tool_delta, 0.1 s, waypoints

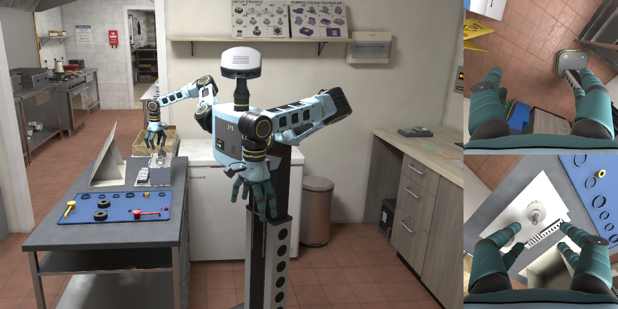R -408 602 1994, -2 100 -1, -55 -1 -84, 57, tips 19 -37 131, 19 36 131, -19 36 131, -19 -36 131. L 61 452 941, 0 100 0, -55 0 83, 112, tips 19 66 131, 19 -66 131, -19 -66 131, -19 66 131. Base. Camera 820, 0 31 95, 100 -1 0

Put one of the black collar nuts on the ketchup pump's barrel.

R501535492499501500501t500500500i500500500m500500500r500500500 L500500500 B500500499
